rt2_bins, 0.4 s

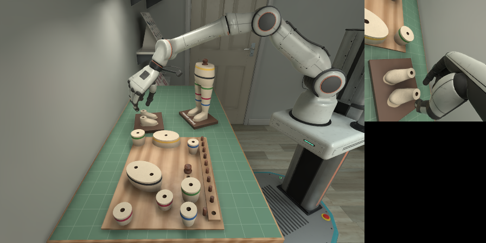R 758 -390 95, 7 -33 -94, 91 41 -8, 25, tips 21 34 176, 22 100 178, 8 62 105, -14 57 93, -30 55 85. Base. Camera 911 464 492, -34 -79 -50, -92 39 1

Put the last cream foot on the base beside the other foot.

0 128 125 126 128 128 119 208 128 128 128 128 128 128 128 128 128 128 128 128 128 128 128 128 128 128
